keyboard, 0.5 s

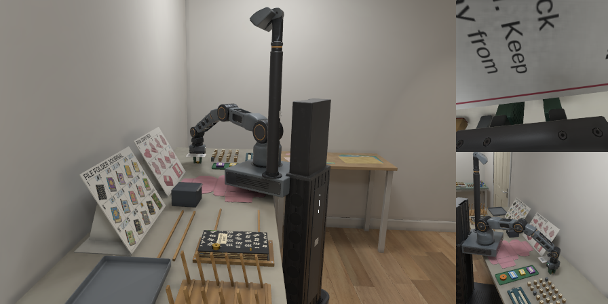R -188 566 2201, 0 100 0, -100 0 8, 25. Base. Camera 581, 0 22 97, 100 -1 0

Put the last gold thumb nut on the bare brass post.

> r34 x11
